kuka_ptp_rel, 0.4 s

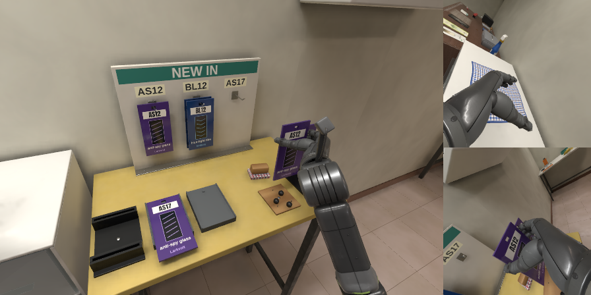R joints 20 29 10 132 -13 -82 112, 504 -434 203, 97 0 -24, 0 -100 0, 85, tips 15 -3 124, 21 97 125, 4 97 125, -12 97 122, -28 93 108. L joints 51 41 -39 117 -17 -97 146, 594 319 220, 98 -1 -18, -1 -100 1, 96, tips 15 12 123, 21 -105 124, 4 -106 126, -13 -107 122, -28 -105 102. Torso joints 234. Base. Head -24 29. Camera 124 -37 501, 75 -36 -56, -40 -91 4

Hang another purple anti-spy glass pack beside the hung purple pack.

R: PTP_REL {A1 12.78, A2 -7.92, A3 -17.22, A4 -4.15, A5 -12.64, A6 -11.31, A7 -0.98}
R: GRIP(69.8)
L: PTP_REL {A1 -0.06, A2 0.00, A3 -0.03, A4 -0.02, A5 -0.03, A6 0.03, A7 0.05}
L: GRIP(95.5)
